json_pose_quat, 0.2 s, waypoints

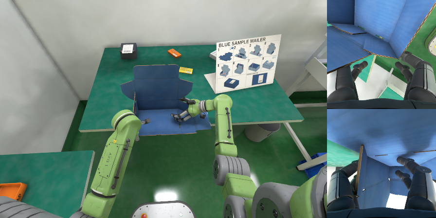R 606 -106 32, 32 75 -58, -93 36 -5, 70, tips 18 -43 147, 18 43 147, -18 43 146, -18 -43 146. L 475 138 69, 43 14 -89, -85 -27 -45, 70, tips 18 44 146, 18 -43 147, -18 -43 147, -18 43 147. Base. Camera 102 -4 718, 60 -3 -80, -5 -100 0
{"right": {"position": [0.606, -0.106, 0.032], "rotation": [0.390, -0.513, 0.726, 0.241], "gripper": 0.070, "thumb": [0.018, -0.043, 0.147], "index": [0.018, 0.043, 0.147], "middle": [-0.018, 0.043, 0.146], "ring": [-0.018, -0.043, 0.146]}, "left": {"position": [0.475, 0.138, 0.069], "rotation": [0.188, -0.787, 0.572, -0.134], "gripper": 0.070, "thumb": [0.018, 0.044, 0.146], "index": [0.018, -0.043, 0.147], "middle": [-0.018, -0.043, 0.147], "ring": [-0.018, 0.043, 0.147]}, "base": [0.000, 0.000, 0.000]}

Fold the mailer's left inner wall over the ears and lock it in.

{"right": {"position": [0.602, -0.105, 0.016], "rotation": [0.390, -0.520, 0.724, 0.231], "gripper": 0.055, "thumb": [0.019, -0.040, 0.147], "index": [0.018, 0.040, 0.148], "ring": [-0.018, -0.035, 0.146]}, "left": {"position": [0.499, 0.138, 0.085], "rotation": [0.187, -0.787, 0.573, -0.133], "thumb": [0.018, 0.043, 0.146], "index": [0.018, -0.042, 0.147], "ring": [-0.018, 0.044, 0.147]}}
